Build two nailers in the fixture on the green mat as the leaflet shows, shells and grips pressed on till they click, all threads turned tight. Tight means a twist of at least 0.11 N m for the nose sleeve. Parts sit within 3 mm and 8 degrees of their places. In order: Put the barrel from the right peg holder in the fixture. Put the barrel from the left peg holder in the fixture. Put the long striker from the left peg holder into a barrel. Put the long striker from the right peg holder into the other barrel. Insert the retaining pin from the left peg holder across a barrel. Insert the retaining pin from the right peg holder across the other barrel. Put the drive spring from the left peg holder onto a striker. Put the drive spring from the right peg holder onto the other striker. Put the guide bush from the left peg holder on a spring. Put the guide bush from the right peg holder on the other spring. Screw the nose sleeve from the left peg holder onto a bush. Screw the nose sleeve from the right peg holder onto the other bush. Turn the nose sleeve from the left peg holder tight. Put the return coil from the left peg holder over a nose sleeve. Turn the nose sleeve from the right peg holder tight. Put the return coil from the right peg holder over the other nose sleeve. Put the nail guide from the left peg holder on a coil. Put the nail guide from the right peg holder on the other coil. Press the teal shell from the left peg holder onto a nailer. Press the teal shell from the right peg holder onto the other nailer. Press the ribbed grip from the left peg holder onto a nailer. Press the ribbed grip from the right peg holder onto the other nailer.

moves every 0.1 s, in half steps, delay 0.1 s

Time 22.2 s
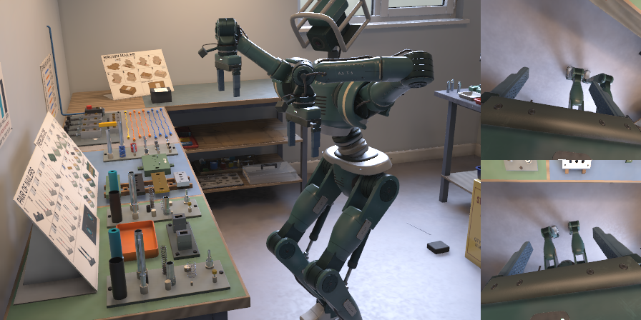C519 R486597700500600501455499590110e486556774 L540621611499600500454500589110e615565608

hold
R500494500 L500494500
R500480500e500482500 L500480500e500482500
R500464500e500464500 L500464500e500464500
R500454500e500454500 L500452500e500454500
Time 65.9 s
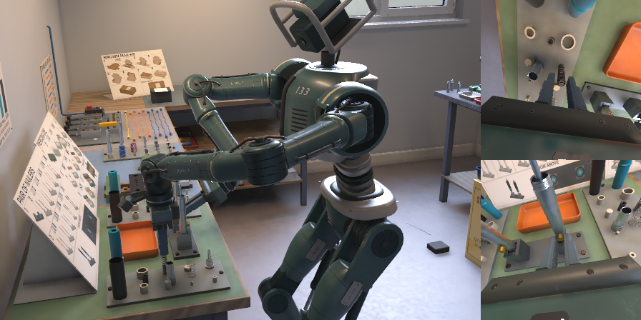C519 R451663608415549481478500598017e463587663 L447663545500600500475500597018e509593507

hold
R501500501 L500498500
R520500505 L500486500
R543500512500500497500 L500470500
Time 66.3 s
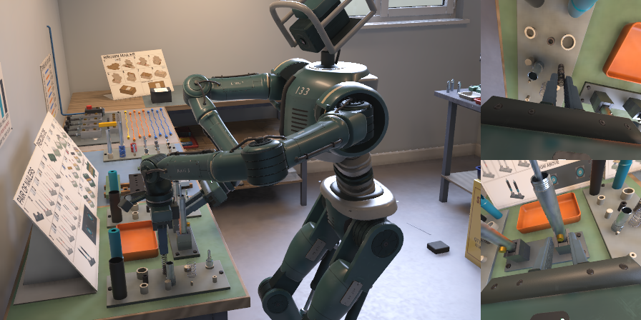C519 R451663608415549481478500598028e463587663 L447663545500600500475500597013e509593507

R548494528501500490500 L500456500
R540486545505500480500 L500450503
R505482554507500471500 L502434510
R470480551509500467500 L505416521
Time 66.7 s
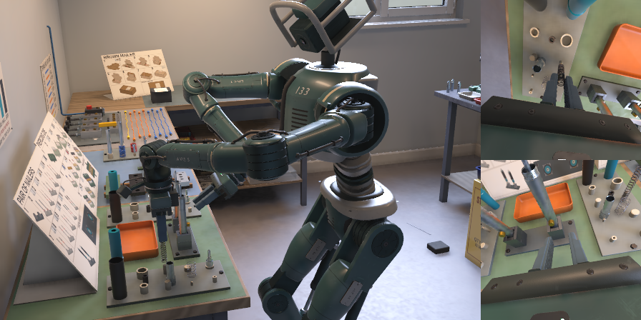C519 R460661615421559482478500597028e462585666 L447653546500600500475500597013e510590507

R450478549508500464500e517426611 L510410536e496454510
R447476546508500464500e526450619 L513416550
R445474545510500466500e530476615 L515422560
R444474546510500466500e532492598 L516424566
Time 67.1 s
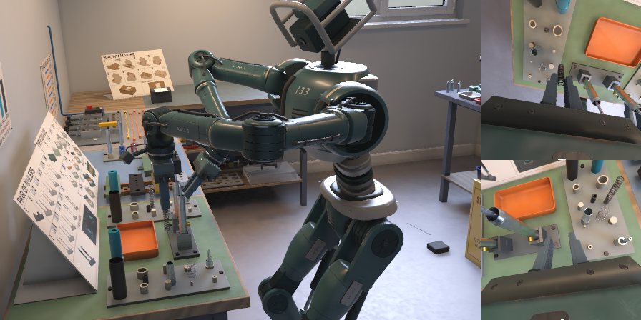C519 R450657626439578487478499598028e465572689 L449634555499600500475500597013e509581508

R445476548507500466500e532496578 L516426569
R445476548507500466500e526492551 L517428570
R445476548510500466500 L518428569
R447474546510500466500 L518430566
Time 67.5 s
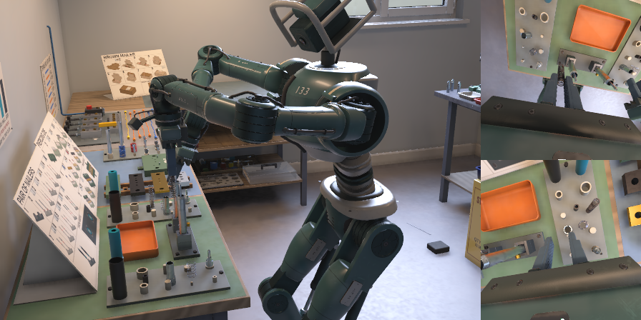C519 R438651636462592492478499598028e472570707 L453618570500600500476500597013e505573515

R448474548510500466500 L513462550
R450476549510500466500 L506504532
R454498544509498467500 L502520515
R458524540507498469500
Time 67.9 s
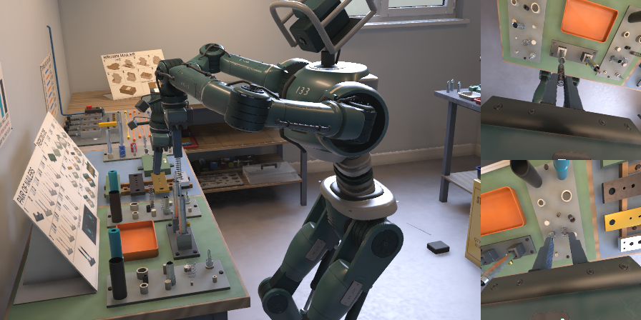C519 R427646646487599498478499598028e473568708 L455612579500600500476500597013e501568521

R470546527505500480500 L500502500
R486556512502500491500
R496542504
hold
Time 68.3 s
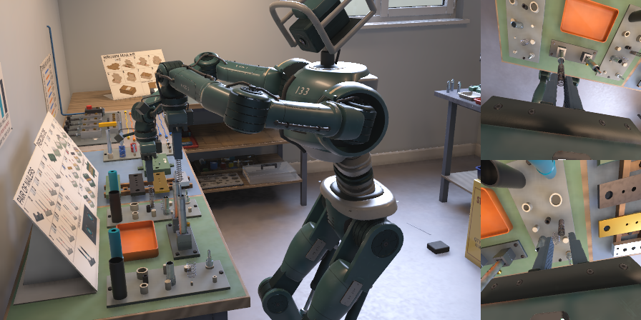C519 R422655651501600501478500597028e469575703 L455613580500600500476500597013e501569521

R500502500
hold
hold
R500512500 L500504500
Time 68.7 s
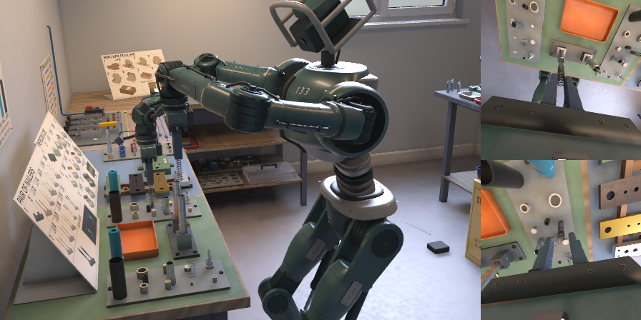C519 R422656651501600501478499597028e469576703 L455613580500600500476500597013e501569521

R500528500 L500512500
R500532500 L500518500
R500526500 L500520500
R500516500 L501526501
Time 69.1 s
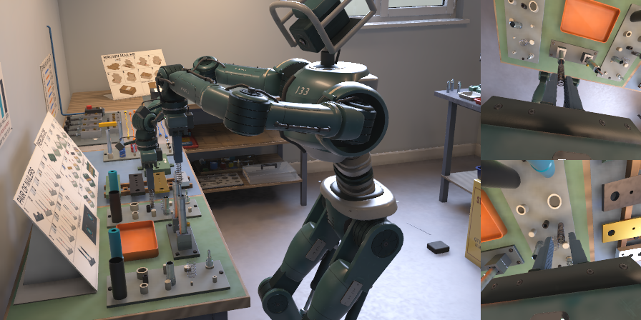C519 R422661651501600501478499597028e468578703 L455616580500600500476500597013e501570521

R500506500 L500532500
L500534500
L500534500
L500534500
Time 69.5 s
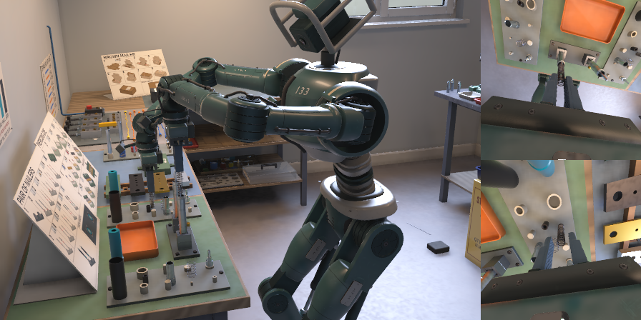C519 R422663651500600501478499597028e468579702 L455623580500600500475500597013e501573520

L500534500e500510497
L500538500e500510497
L500540500
L500538500
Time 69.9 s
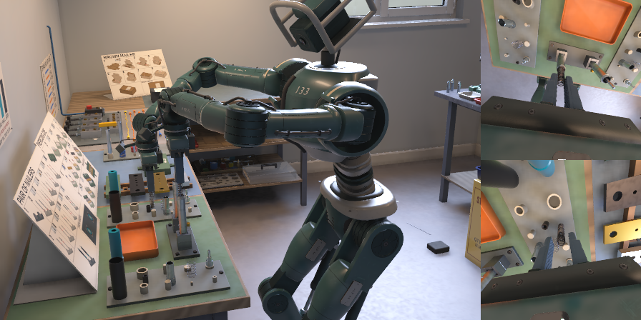C519 R422663651500600501478499597028e468579702 L455631580500600500475500597013e500576520

L500534500
L500528500
L500522500
L500514500
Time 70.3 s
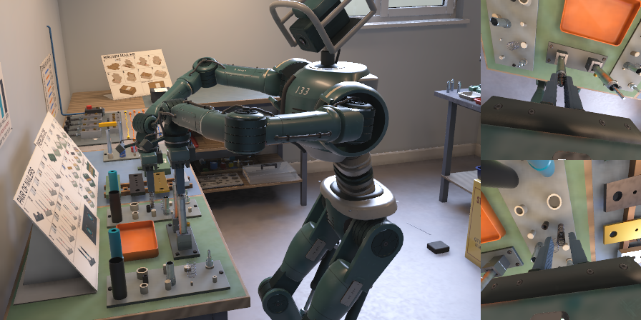C519 R422663651500600501478499597028e468579702 L455638580500600500475500597013e500580520

hold
hold
R500500500500500500472 L500502500500500500512
hold
hold
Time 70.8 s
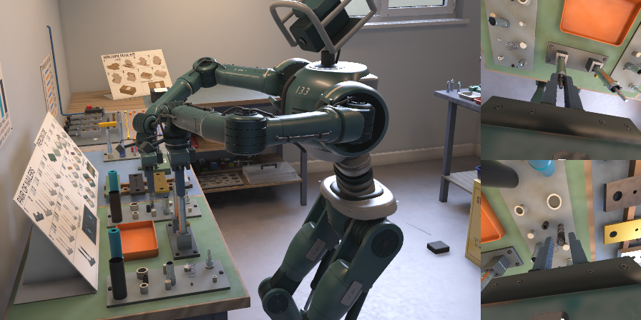C519 R422663651500600501478499597025e468579702 L455639580500600500475500597015e500581520

hold
L500498500
R500486500 L499476499
R500470500 L498448496500502500500
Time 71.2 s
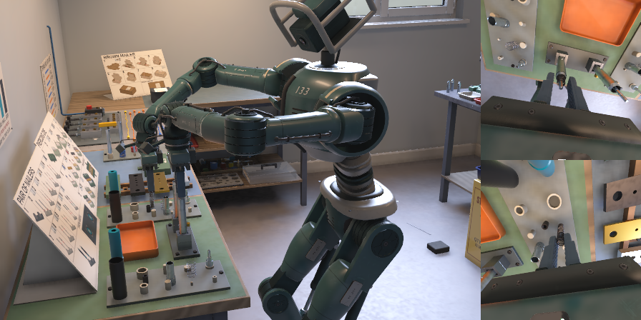C519 R422663651500600501478499597013e468579702 L455639580500600500475500597025e500581520

R500456500e504472501 L492434482502510504500
R501450499e507470504 L484440461500518508500
R507432487 L478474444502524513500
R515416475 L473514437503530514500
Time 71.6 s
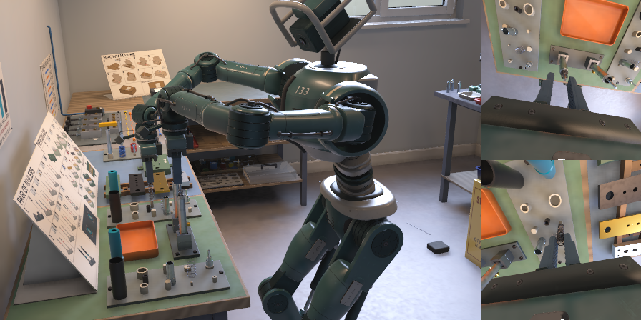C519 R422654651500600501478499597013e469574703 L453627575497600501482499598025e502576517

R525416458 L470542435503532514500e531524458
R536426443 L470552432502532515500e531528460
R541434435 L472554433502532515500e532532462
R544438429501500499500 L473554435502532515500e531532466
